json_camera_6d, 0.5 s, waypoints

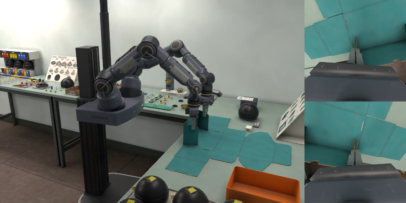R 223 138 1472, 2 95 31, -14 31 -94, 1. L 323 79 1665, 0 95 31, -71 22 -66, 2. Base. Camera 1475, -1 -95 -30
{"right": {"position": [0.223, 0.138, 1.472], "rotation": [0.990, 0.023, -0.138, -0.139, 0.306, -0.942], "gripper": 0.001}, "left": {"position": [0.323, 0.079, 1.665], "rotation": [0.700, 0.220, -0.680, -0.714, 0.221, -0.664], "gripper": 0.002}, "base": [0.000, 0.000, 0.000]}

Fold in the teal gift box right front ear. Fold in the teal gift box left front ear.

{"right": {"position": [0.222, 0.134, 1.491], "rotation": [0.972, -0.077, 0.223, 0.236, 0.289, -0.928], "gripper": 0.000}, "left": {"position": [0.307, 0.081, 1.654], "rotation": [0.391, 0.280, -0.877, -0.921, 0.123, -0.371], "gripper": 0.000}, "base": [0.000, 0.000, 0.000]}
